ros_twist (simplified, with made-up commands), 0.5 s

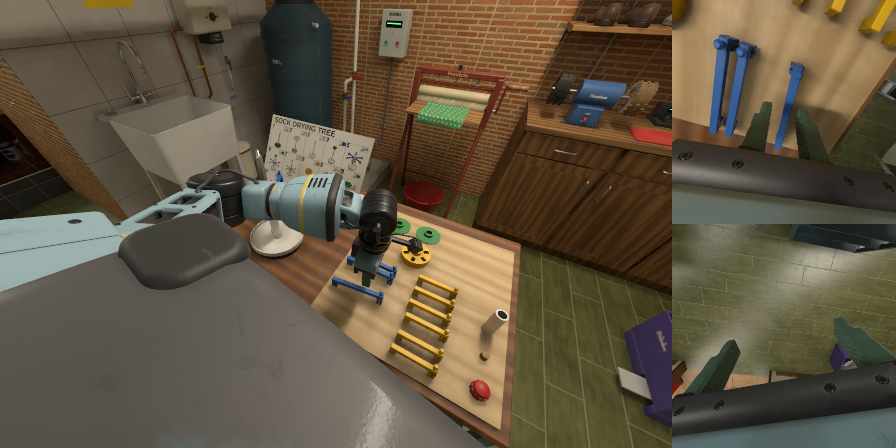R 366 -403 1198, 1 1 -100, 86 51 1, 110. L 431 210 911, 0 0 -100, -97 -25 0, 29. Base. Head 39 44. Camera 107 52 1424, 56 46 -69, 63 -78 0

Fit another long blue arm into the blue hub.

right_twist: {linear: {x: 0.000, y: 0.000, z: 0.000}, angular: {x: 0.00, y: 0.00, z: 0.00}}
right_gripper: {position: 0.110}
left_twist: {linear: {x: -0.011, y: 0.008, z: -0.008}, angular: {x: -0.02, y: 0.00, z: 0.01}}
left_gripper: {position: 0.029}
cmd_vel: {linear: {x: 0.000, y: 0.000}, angular: {z: 0.000}}
head: {pan: 0.00, tilt: 0.00}
